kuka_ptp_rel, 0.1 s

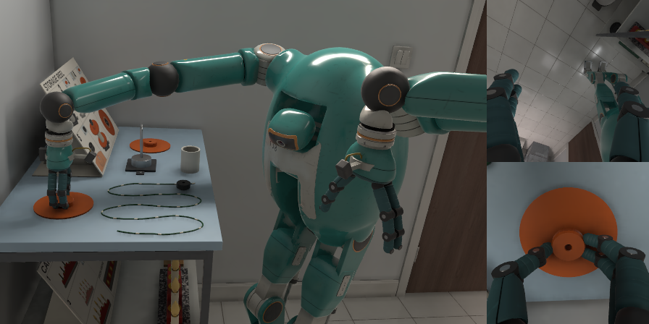R joints 83 36 -71 35 87 -82 -45, 628 -271 20, 1 0 -100, 50 87 0, 38, tips 0 -28 145, 12 27 145, -12 26 146. L joints 62 104 -45 127 -72 89 -47, 315 364 186, 0 0 -100, 0 -100 0, 126, tips 0 75 145, 12 -74 147, -12 -74 147. Torso joints 487. Base. Camera 912 758 554, -59 -71 -37, -79 61 9

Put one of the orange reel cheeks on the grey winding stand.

R: PTP_REL {A1 0.34, A2 0.93, A3 0.22, A4 1.50, A5 0.00, A6 -0.70, A7 0.70}
R: GRIP(23.1)
L: PTP_REL {A1 0.00, A2 0.03, A3 0.01, A4 0.06, A5 0.02, A6 -0.02, A7 0.03}
